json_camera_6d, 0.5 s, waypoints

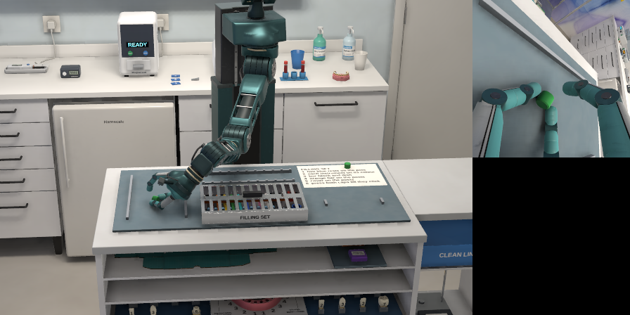R -255 121 2431, -75 33 58, 16 -75 64, 35, tips 0 -25 153, 23 14 152, -22 13 152. Base. Camera 1139, 0 -91 -41
{"arm": {"position": [-0.255, 0.121, 2.431], "rotation": [-0.645, -0.569, -0.510, 0.158, -0.752, 0.640], "gripper": 0.035, "thumb": [0.000, -0.025, 0.153], "index": [0.023, 0.014, 0.152], "middle": [-0.022, 0.013, 0.152]}, "base": [0.000, 0.000, 0.000]}

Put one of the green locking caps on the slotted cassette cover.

{"arm": {"position": [-0.255, 0.121, 2.431], "rotation": [-0.646, -0.569, -0.509, 0.157, -0.751, 0.641], "gripper": 0.013, "thumb": [0.000, -0.014, 0.152], "index": [0.024, 0.013, 0.152], "middle": [-0.012, 0.007, 0.152]}, "base": [0.000, 0.000, 0.000]}
